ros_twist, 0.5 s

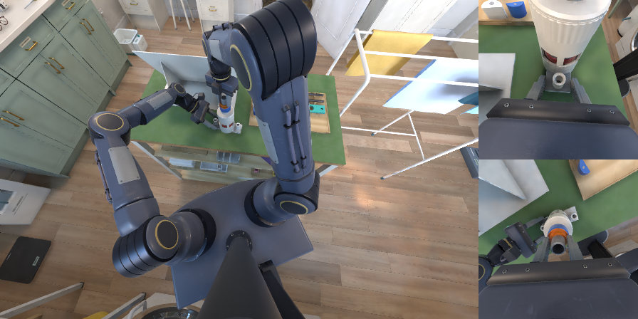R 490 -122 184, 0 0 -100, -77 -64 0, 34. L 524 -72 18, -39 -59 -70, -83 55 0, 51. Base. Camera 26 -19 699, 36 -13 -92, -34 -94 0

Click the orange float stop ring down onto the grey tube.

right_twist: {linear: {x: 0.001, y: 0.000, z: 0.003}, angular: {x: 0.00, y: 0.00, z: 0.00}}
right_gripper: {position: 0.000}
left_twist: {linear: {x: 0.001, y: 0.000, z: -0.001}, angular: {x: 0.00, y: 0.00, z: 0.00}}
left_gripper: {position: 0.041}
cmd_vel: {linear: {x: 0.000, y: 0.000}, angular: {z: 0.000}}
